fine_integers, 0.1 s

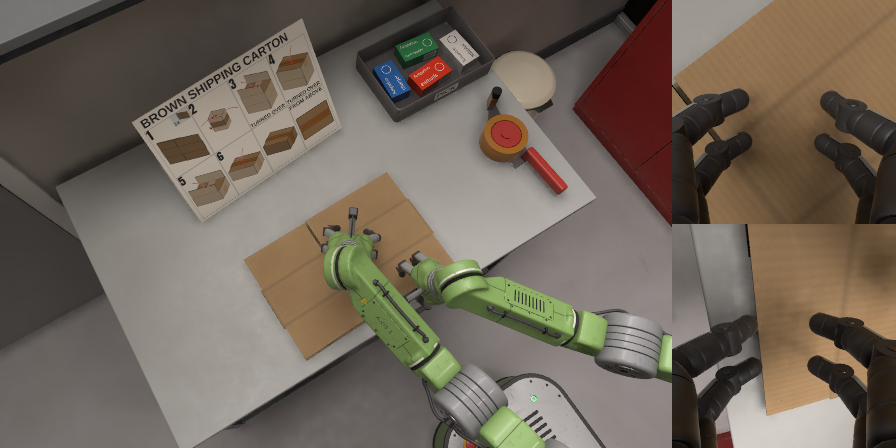R 594 145 898, 31 0 -95, 95 2 31, 36, tips 18 -26 147, 18 26 147, -18 26 147, -18 -26 146. L 748 217 907, 39 -31 -87, -63 -78 0, 50, tips 18 33 147, 18 -33 147, -18 -33 147, -18 33 147. Base. Camera 461 461 2076, 27 -19 -94, -53 -85 2
59373,14506,89797,20323,20706,3255,3615,1842,-2590,14679,1842,2625,14688,-1842,2626,14688,-1842,-2576,14649,74757,21738,90744,27130,-9616,7268,5039,1843,3332,14683,1842,-3307,14663,-1842,-3307,14663,-1842,3286,14687,0,0,0

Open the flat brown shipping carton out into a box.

59264,14493,89372,20335,20715,3274,3606,1842,-2595,14683,1842,2625,14703,-1842,2626,14703,-1842,-2631,14706,74470,21706,90344,27129,-9614,7271,5013,1843,3317,14683,1842,-3268,14692,-1842,-3268,14692,-1842,3322,14692,1,0,0
